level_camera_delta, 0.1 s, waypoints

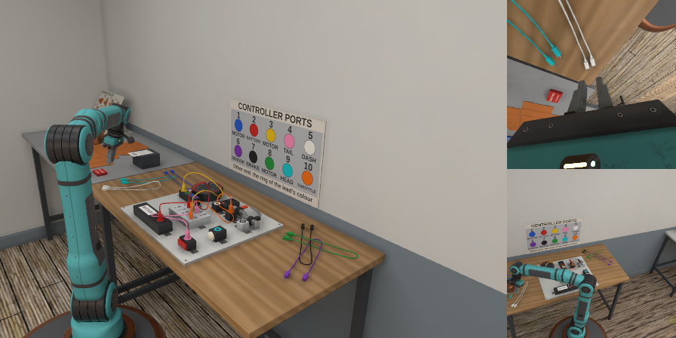R -640 575 1699, -27 96 3, -11 0 -99, 19. Base. Camera 725, 1 33 94, 100 -3 0

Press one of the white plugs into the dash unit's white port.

R461542522502500508500 B500499500
